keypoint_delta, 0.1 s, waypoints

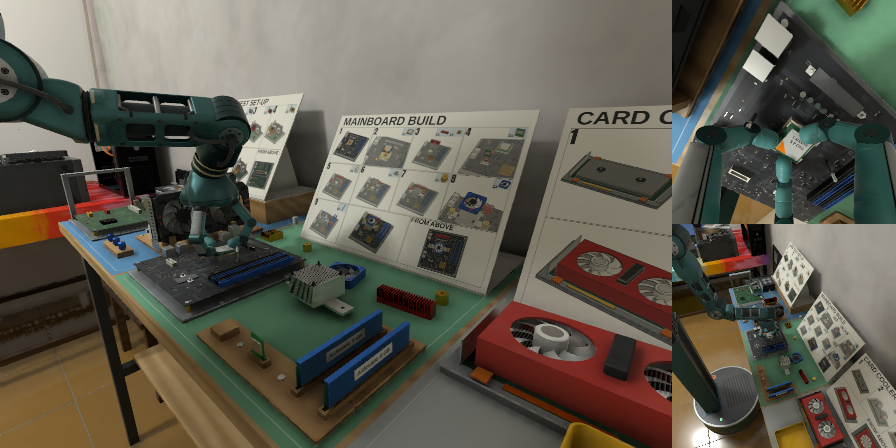R -229 234 615, 0 100 0, 80 0 -60, 29, tips 0 -16 135, 24 14 135, -22 12 136. Base. Camera 1060, -1 29 96, 100 2 0

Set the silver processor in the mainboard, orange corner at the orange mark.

R500500500512500492488500510i499499499m503498499
